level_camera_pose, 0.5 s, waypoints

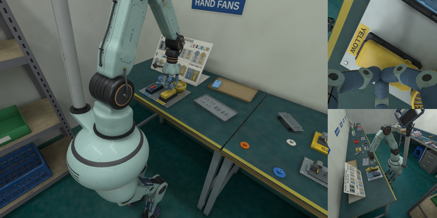R 25 496 811, -11 99 -11, 68 16 72, 0, tips 0 -10 142, 6 3 141, -7 3 141. Base. Camera 572, 0 63 78, 100 0 0
R506624453489599489568516572000t500500500i500500500m500500500 B500500500

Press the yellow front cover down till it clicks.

R507625453499600498569502572020t500492505i509506506m491506506
